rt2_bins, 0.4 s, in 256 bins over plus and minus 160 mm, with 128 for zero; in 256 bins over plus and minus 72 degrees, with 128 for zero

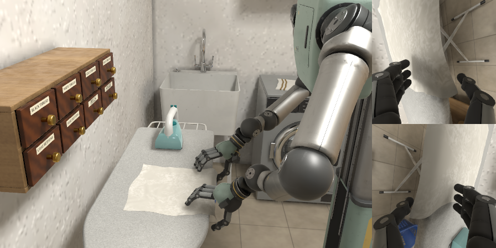R 395 -129 874, 65 24 -72, 68 25 69, 84, tips 0 -52 145, 23 49 147, 0 49 147, -23 48 146. L 398 121 868, 66 -23 -72, -67 25 -70, 96, tips 0 58 145, 23 -57 146, 0 -56 146, -23 -56 146. Camera 370 1085 1546, 8 -93 -37, -100 -10 1

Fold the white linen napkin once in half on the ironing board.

0 127 128 130 128 128 128 114 128 131 128 128 124 128 128 124 128 128 125 128 128 128 130 128 128 128 93 128 120 128 128 133 128 128 134 128 128 134 128
